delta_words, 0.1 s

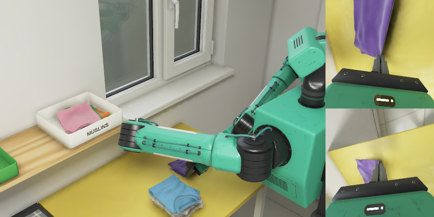R 295 1100 1551, -30 89 33, 60 45 -66, 2. L 109 1098 1385, -30 90 33, 60 45 -67, 2. Base. Camera 1907, 0 49 87, 100 0 0

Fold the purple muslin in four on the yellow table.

R right 6 down 6 near 7 tipaway 1 tipleft 1 close 2 L right 7 down 5 near 6 tipaway 1 tipleft 1 close 2 B500500500
